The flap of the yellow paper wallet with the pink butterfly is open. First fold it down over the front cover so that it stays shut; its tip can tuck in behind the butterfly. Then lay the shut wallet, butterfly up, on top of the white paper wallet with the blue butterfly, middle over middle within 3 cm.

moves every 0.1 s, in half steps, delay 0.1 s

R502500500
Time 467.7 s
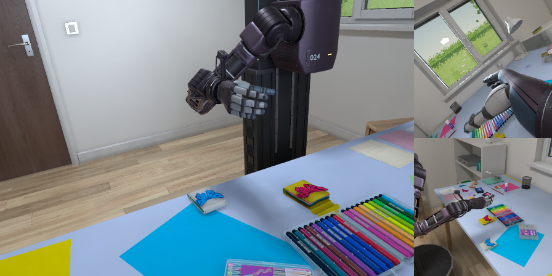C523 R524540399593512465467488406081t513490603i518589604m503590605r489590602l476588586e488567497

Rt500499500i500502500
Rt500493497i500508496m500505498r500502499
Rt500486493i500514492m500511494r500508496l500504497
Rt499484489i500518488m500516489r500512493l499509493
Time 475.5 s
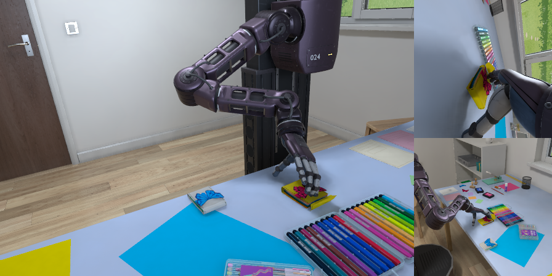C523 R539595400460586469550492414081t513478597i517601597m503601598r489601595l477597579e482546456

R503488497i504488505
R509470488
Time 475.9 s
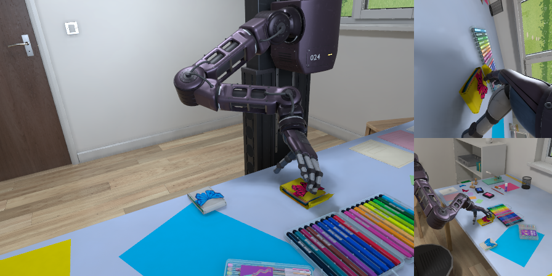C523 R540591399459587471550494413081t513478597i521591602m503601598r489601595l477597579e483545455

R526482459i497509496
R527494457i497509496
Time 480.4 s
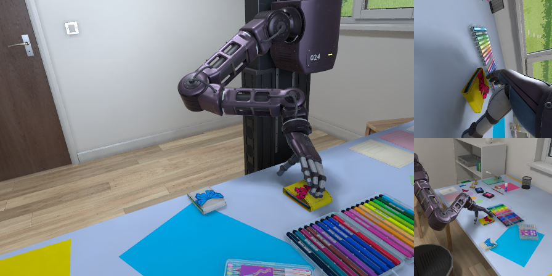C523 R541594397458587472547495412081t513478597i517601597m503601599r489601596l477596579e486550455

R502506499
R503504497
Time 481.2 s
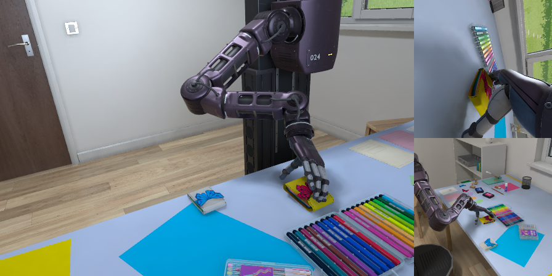C523 R542595395459587472547494412081t513478597i517602597m503601599r489601596l477597579e487552454

R502484499i502496502e498486491
R502482500
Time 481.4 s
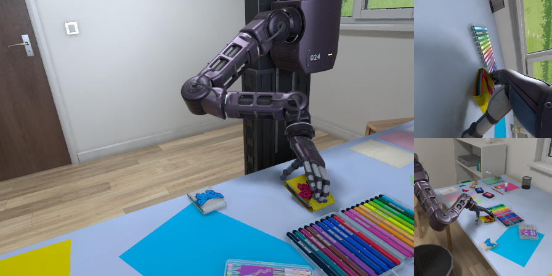C523 R542594395459587472547494412081t513478597i519600598m503601599r489601596l477597579e487551454

R502488500i499500500
Ri499502499
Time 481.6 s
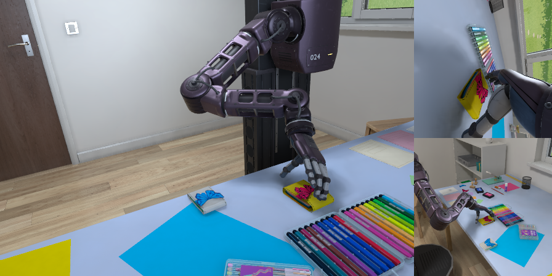C523 R542592395458587472547495412081t513478597i519598599m503601599r489601596l477597579e487550453

hold
hold
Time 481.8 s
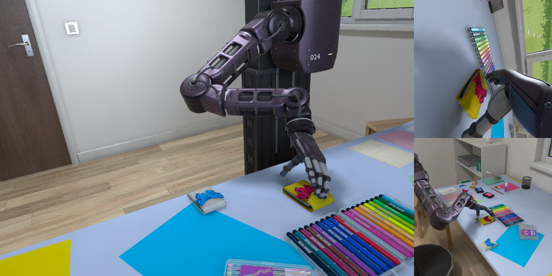C523 R542592395458587472547495412081t513478597i518600598m503601599r489601596l477597579e487550453

R499492504
R496486507500498500500
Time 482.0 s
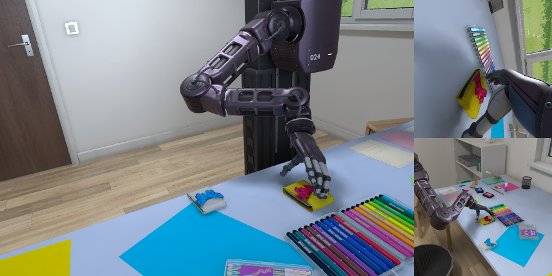C523 R542591395458587472547495412081t513478597i518600598m503601599r489601596l477597579e487549453

R492484515
R491490519
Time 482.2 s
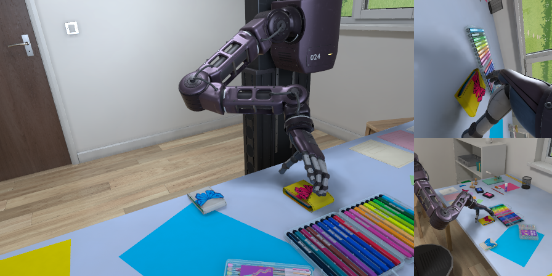C523 R541590396459587472548494413081t513478597i518600598m503601599r489601596l477597579e485547453

R491500520
R494510515
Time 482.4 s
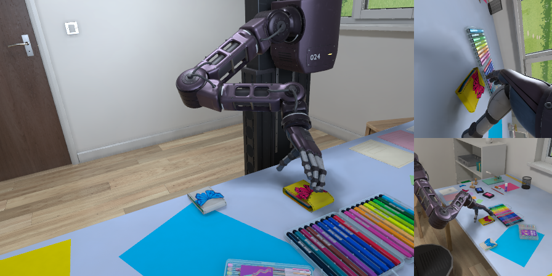C523 R540590398459587472548495413081t513478597i518600598m503601599r489601596l477597579e484546454

R496514509
R499514504
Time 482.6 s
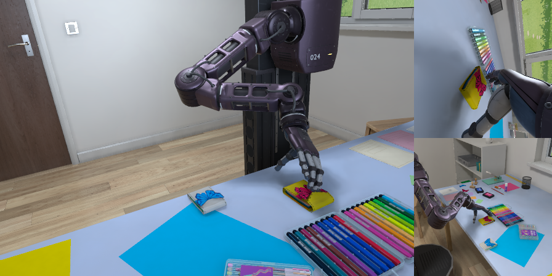C523 R540591399459587472548494413081t513478597i518600598m503601599r489601596l477597579e483546455

R501514502
R502510499
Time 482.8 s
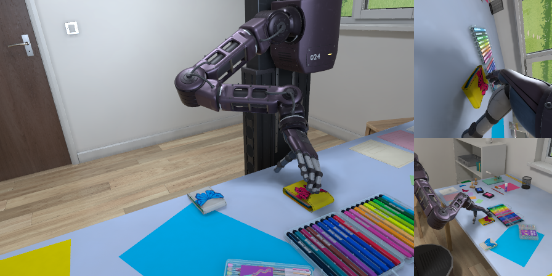C523 R540592399459587472548495413081t513478597i518600598m503601599r489601596l477597579e484546455

R506502493
R508494492
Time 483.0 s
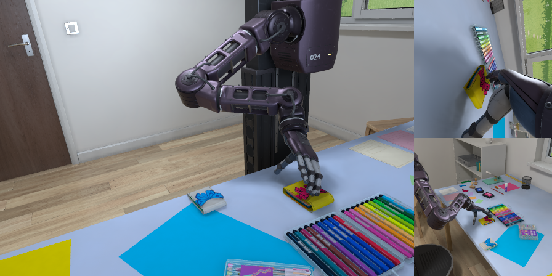C523 R540593399459587472548495413081t513478597i518600598m503601599r489601596l477597579e484547455

R506494493
hold
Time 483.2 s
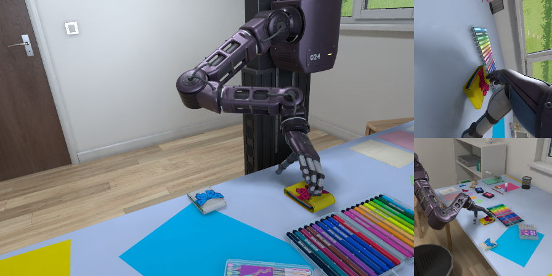C523 R541592398459587472548495413081t513478597i518600598m503601599r489601596l477597579e484547455

hold
hold
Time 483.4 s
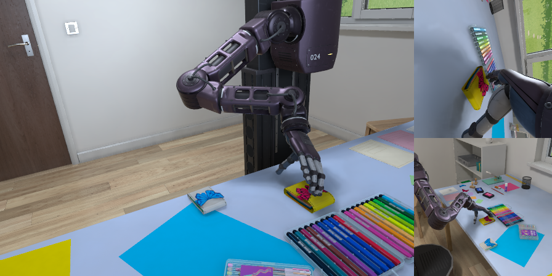C523 R540592398459587472548495413081t513478597i518600598m503601599r489601596l477597579e484547455

hold
hold
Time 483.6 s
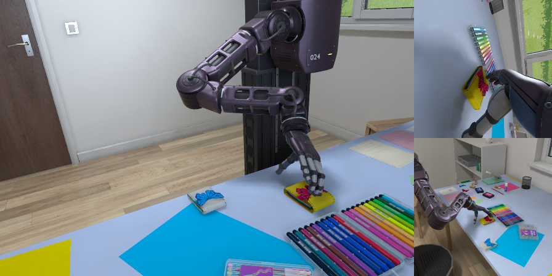C523 R540592398459587472548495413081t513478597i518600598m503601599r489601596l477597579e484547455

R506502493
R511506488
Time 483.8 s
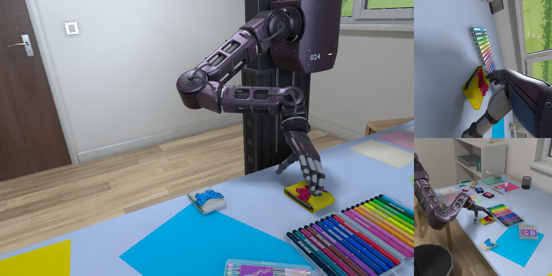C523 R541592397459587472548495413081t513478597i518600598m503601599r489601596l477597579e485548454

R509510490
R505510495
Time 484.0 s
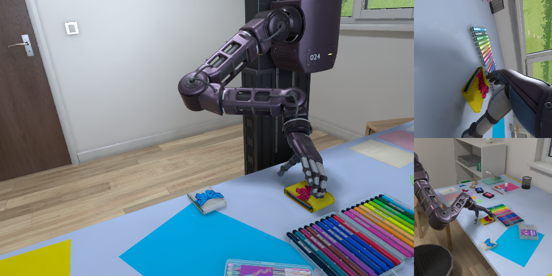C523 R542593396459587472548495413081t513478597i518600598m503601599r489601596l477597579e486549454

hold
R502504499i500499500
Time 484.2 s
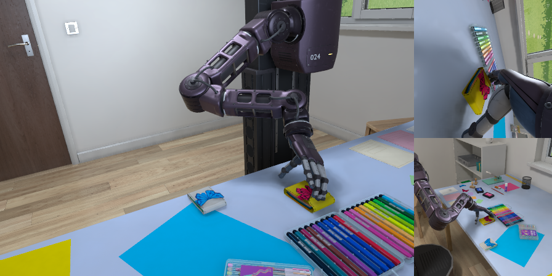C523 R542594396459587472548495413081t513478597i518601597m503601599r489601596l477597579e486550454

R503504497i500499500
R505504495
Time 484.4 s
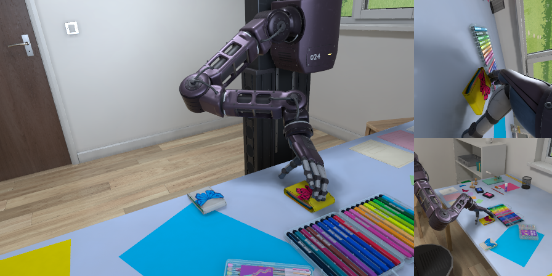C523 R542594396459587472548494413081t513478597i517601597m503601599r489601596l477597579e486550454

R506504493
R506504493
